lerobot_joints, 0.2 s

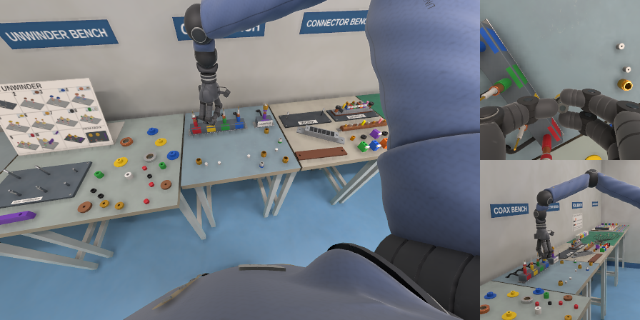R joints 118 18 -118 98 -67 28 22, 759 -6 113, -7 4 -100, -84 54 9, 0, tips 0 -14 158, 15 9 160, -15 9 160. Torso joints 555. Base. Camera 133 -18 566, 63 -12 -77, -18 -98 0
{"j1.pos": 117.5, "j2.pos": 18.0, "j3.pos": -117.6, "j4.pos": 98.1, "j5.pos": -66.5, "j6.pos": 27.7, "j7.pos": 21.6, "grip.pos": 0, "thumb_x.pos": 0.0, "thumb_y.pos": -13.5, "thumb_z.pos": 158.3, "index_x.pos": 15.2, "index_y.pos": 9.1, "index_z.pos": 160.2, "middle_x.pos": -15.2, "middle_y.pos": 9.0, "middle_z.pos": 159.5, "t1.pos": 555.1, "forward.pos": 0.0, "left.pos": 0.0, "turn_left.pos": 0.0}

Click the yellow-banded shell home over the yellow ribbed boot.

{"j1.pos": 118.1, "j2.pos": 14.9, "j3.pos": -118.0, "j4.pos": 90.9, "j5.pos": -67.8, "j6.pos": 31.2, "j7.pos": 17.5, "grip.pos": 0, "thumb_x.pos": 0.0, "thumb_y.pos": -9.6, "thumb_z.pos": 156.4, "index_x.pos": 15.2, "index_y.pos": 5.2, "index_z.pos": 158.2, "middle_x.pos": -15.2, "middle_y.pos": 6.8, "middle_z.pos": 158.2, "t1.pos": 555.2, "forward.pos": -0.1, "left.pos": 0.0, "turn_left.pos": 0.0}
